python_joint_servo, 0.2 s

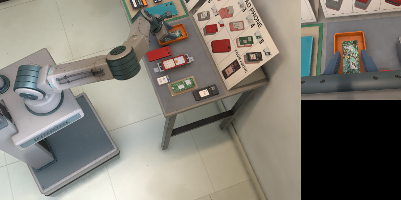R joints -144 -64 -121 104 60 -50 99, 709 9 36, 65 -14 -75, -21 -98 1, 46. Torso joints 471. Base. Camera 158 -659 1397, 20 30 -93, 85 -52 1
arm.servo_j([-2.515, -1.115, -2.118, 1.821, 1.048, -0.879, 1.727])
arm.gripper.move(0.046)
torso.move(0.471)
base.move(0.000, 0.000, 0.000)

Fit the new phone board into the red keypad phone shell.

arm.servo_j([-2.481, -1.048, -2.081, 1.840, 1.124, -0.871, 1.676])
